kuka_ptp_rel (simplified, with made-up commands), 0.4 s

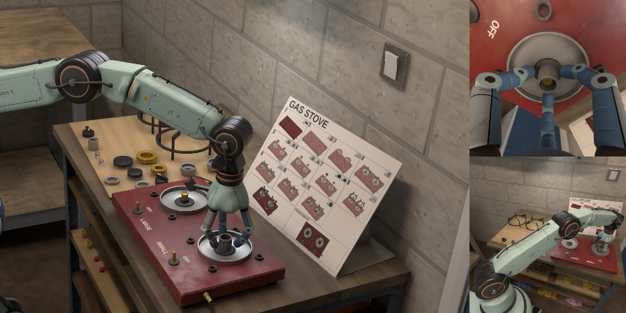R joints 44 57 45 6 72 -58, 479 -472 82, 0 -1 -100, 97 23 0, 40, tips 0 -28 146, 24 14 147, -24 14 146. Torso joints 273. Base. Camera -149 -1677 988, 42 79 -46, 90 -44 7

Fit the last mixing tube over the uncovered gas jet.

PTP_REL {A1 -2.06, A2 -9.90, A3 14.10, A4 -0.05, A5 -4.41, A6 0.27}
GRIP(42.3)
